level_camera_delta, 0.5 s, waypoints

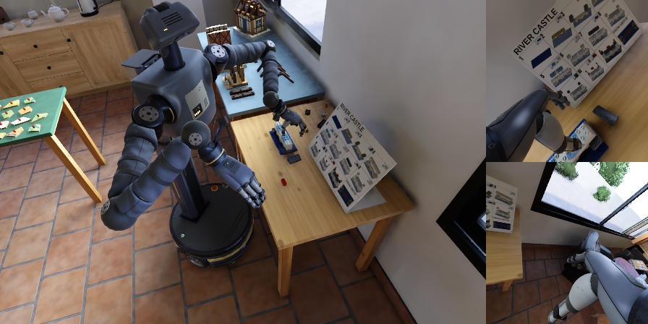R -56 655 496, 0 100 0, 90 0 -44, 96, tips 15 -12 123, 21 106 124, 4 106 125, -13 107 122, -28 104 102. L 164 949 1058, -1 100 0, -100 -1 2, 68, tips 15 -5 125, 24 -88 126, 6 -88 125, -10 -41 60, -22 -40 55. Base. Camera 1075, -6 73 68, 100 8 0

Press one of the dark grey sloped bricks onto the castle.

R501500501 L523459476500579501523t500511500i500489500m500487500r500500504l501500503 B500500500
